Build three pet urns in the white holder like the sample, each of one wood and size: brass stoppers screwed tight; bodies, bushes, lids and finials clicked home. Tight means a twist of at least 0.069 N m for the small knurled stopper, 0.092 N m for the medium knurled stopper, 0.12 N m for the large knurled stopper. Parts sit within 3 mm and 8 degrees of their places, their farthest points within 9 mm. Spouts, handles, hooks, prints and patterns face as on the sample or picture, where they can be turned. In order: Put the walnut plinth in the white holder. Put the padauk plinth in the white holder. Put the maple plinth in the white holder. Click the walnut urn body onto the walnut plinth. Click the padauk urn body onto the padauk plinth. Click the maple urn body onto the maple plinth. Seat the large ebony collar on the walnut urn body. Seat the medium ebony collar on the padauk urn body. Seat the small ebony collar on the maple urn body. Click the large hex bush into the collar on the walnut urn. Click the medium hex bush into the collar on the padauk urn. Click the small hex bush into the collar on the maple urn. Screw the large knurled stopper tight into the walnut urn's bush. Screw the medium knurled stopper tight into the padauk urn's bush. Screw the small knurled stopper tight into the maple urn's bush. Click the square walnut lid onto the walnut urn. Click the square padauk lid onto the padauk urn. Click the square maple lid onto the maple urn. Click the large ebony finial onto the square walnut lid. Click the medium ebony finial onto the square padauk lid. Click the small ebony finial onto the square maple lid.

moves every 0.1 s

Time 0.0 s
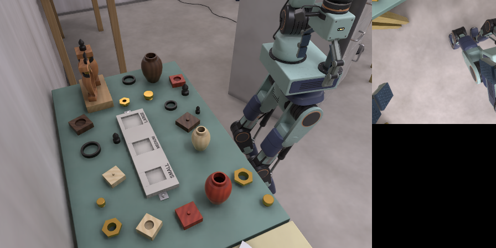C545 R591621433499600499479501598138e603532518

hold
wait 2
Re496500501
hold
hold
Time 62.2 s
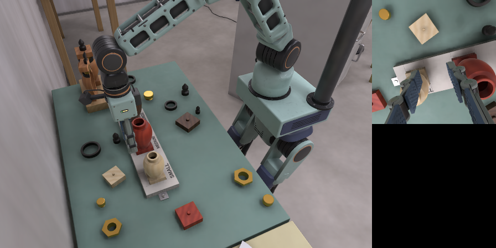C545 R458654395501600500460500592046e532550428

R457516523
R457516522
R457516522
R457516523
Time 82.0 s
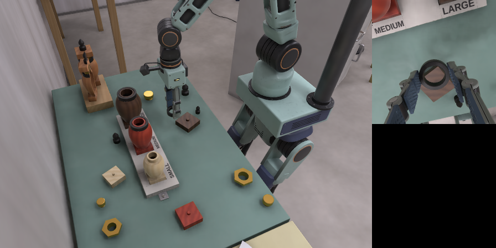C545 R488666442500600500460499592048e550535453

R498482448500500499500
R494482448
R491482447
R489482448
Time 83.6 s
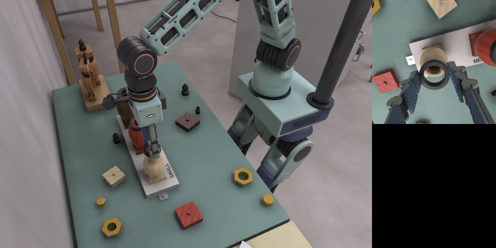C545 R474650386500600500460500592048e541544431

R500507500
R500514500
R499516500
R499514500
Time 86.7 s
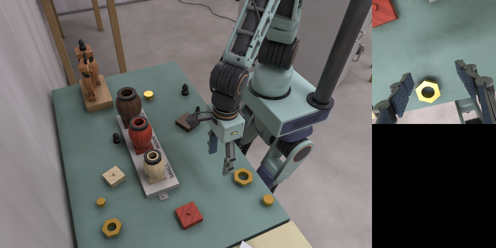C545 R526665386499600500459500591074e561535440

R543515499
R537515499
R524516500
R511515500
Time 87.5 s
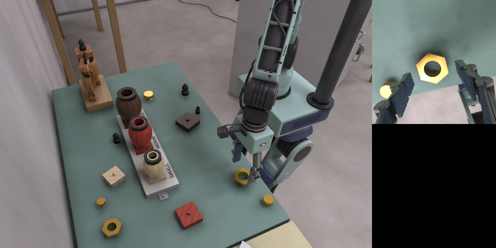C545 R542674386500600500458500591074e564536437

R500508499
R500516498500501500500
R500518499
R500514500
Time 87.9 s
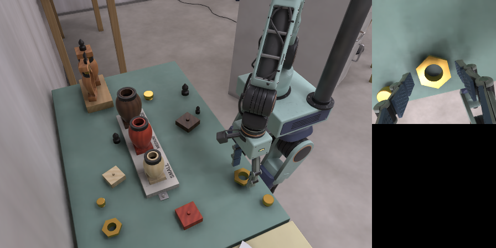C545 R542678385500600500459500591074e562538433

R501507501
R500502500
hold
R500500500500500500468
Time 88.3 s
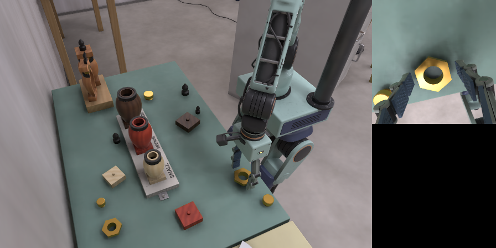C545 R542681385500600500459500591074e561538431

R500500500
hold
hold
hold
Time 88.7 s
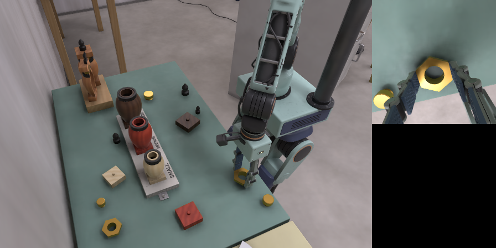C545 R542681385500600500459500591053e561538431

hold
hold
hold
R499490501
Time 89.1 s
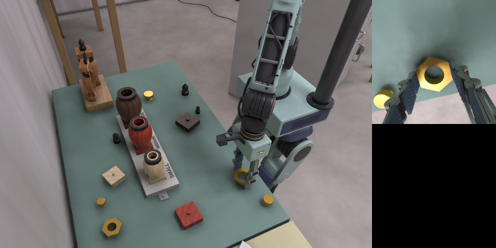C545 R542681385500600500459500591053e561538431

R496481503
R486476509
R475476517
R466478523
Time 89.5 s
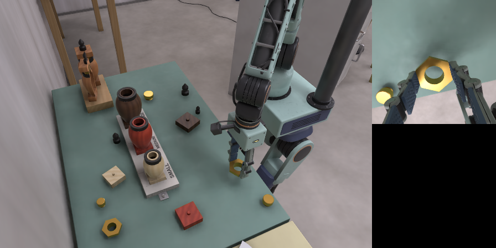C545 R537672389500600500459500591053e563535440

R461481526
R460483527500500500500
R459483528
R460483528
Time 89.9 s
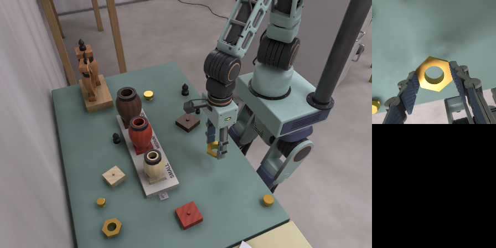C545 R519664401501600499459501591053e562533448

R459483527
R459483527
R459483527
R459482528
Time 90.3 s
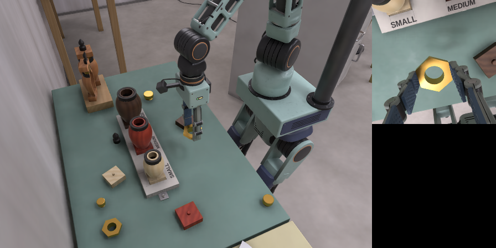C545 R501656413500600500459500591053e560533451

R459482528
R459483527
R460483527
R459483527
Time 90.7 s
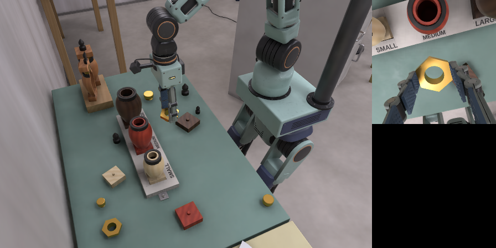C545 R485650423500600500459500591053e554534451

R459483527
R460483527e480507493
R459482527
R459482527
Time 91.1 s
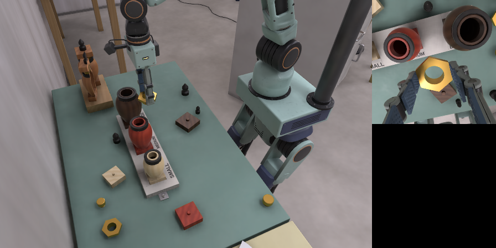C545 R465641436501600500459500591053e545537448

R460484527
R466487524
R473492519
R483500511
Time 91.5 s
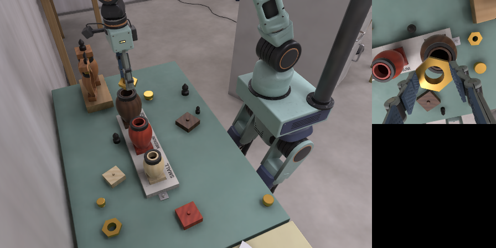C545 R450635447501600500459500591053e534542448

R492507505
R497506501
R500502500
R500500500499500500500
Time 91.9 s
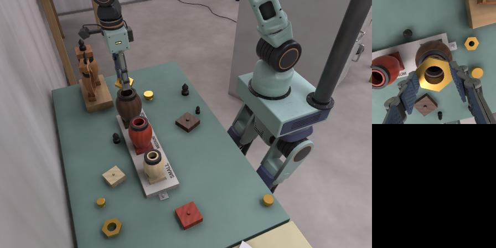C545 R448638448500600501459499591053e532543448

hold
hold
R500507500500501500500
R500515500
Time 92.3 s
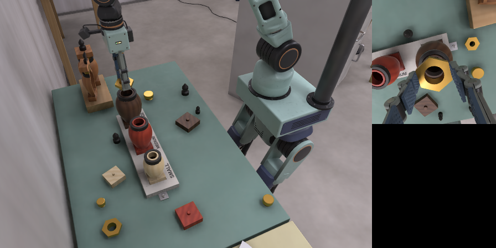C545 R448639448500600500460500592053e532543448

R500516500
R500513500
R500511500
R500511500
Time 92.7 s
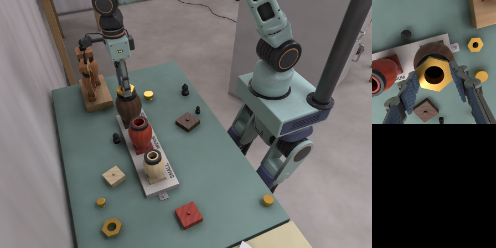C545 R448645448500600500460500592053e530545447

R500510500
R500509500
hold
R499509500
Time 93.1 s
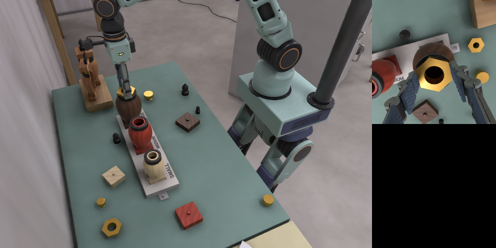C545 R448647448500600500460500592053e529545447

hold
hold
R499504500
R499501500500500500513
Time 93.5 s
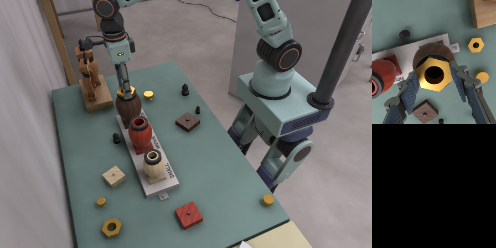C545 R448647448500600501460500592053e529545447

hold
R500501500
hold
hold
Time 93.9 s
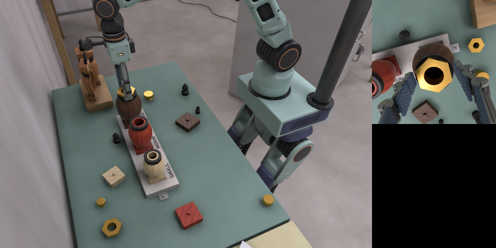C545 R448647448500600500460500592066e529545447

hold
hold
R500489499
R500479497
R500474489
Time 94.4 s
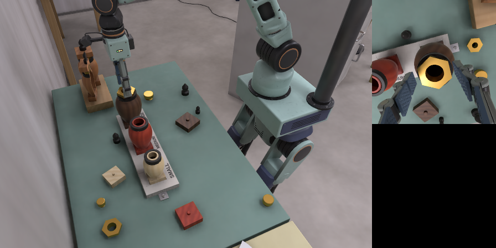C545 R448642447500600500460500592066e531544447

R500477478
R500490465
R500505455500501499500
R499515450
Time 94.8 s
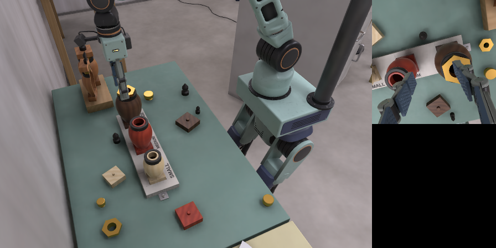C545 R448637436500600500460500592066e532544443

R499518449500501500500
R500518449500502501500
R500518449e494513475
R500519449499501500500e493515474
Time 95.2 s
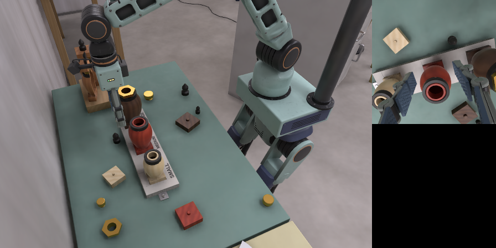C545 R448644414500600501462499593066e529549433

R500519450499501500500
R500518451499502500500
R500518450
R499518450500501500500
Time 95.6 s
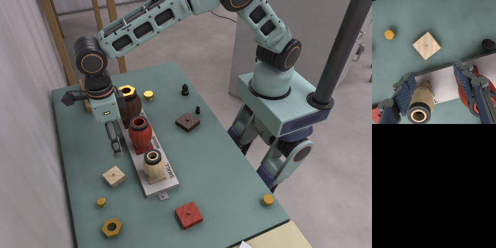C545 R448653389501600500464500593066e525558422

R500518451500501501500
R500518450499501501500
R500518450499501500500
R499518450500501500500
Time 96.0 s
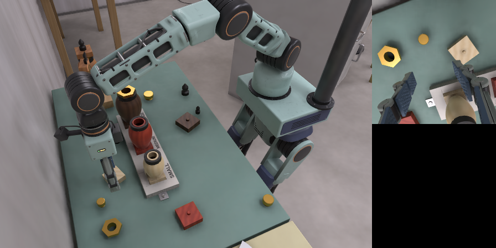C545 R448661368501600500466500594066e521570412

R499518450500501501500
R500518454499501501500
R500518460
R499517474
